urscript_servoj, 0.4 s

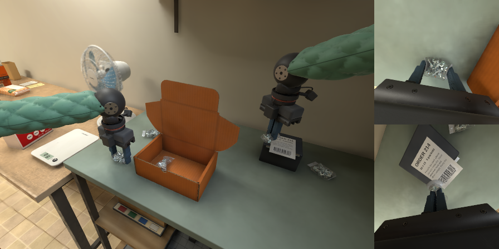R joints 85 28 -114 81 86 -62 96, 865 -122 122, 4 -2 -100, -63 -78 -1, 3. L joints 16 44 -37 106 44 -90 38, 634 324 12, 0 0 -100, 2 -100 0, 51. Torso joints 900. Base. Camera 307 -102 452, 76 39 -52, 47 -88 3
servoj([1.4750, 0.4806, -1.9932, 1.4212, 1.4955, -1.0823, 1.6710]) # right
rq_move(247) # right
servoj([0.2741, 0.7654, -0.6372, 1.8417, 0.7669, -1.5782, 0.6579]) # left
rq_move(136) # left
set_torso([0.900])
set_base([0.000, 0.000, 0.0000])

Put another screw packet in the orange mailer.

servoj([1.5043, 0.5580, -2.0476, 1.6637, 1.3694, -1.0582, 1.6923]) # right
rq_move(255) # right
servoj([0.2716, 0.7662, -0.6368, 1.8426, 0.7630, -1.5716, 0.6575]) # left
rq_move(182) # left
set_torso([0.901])
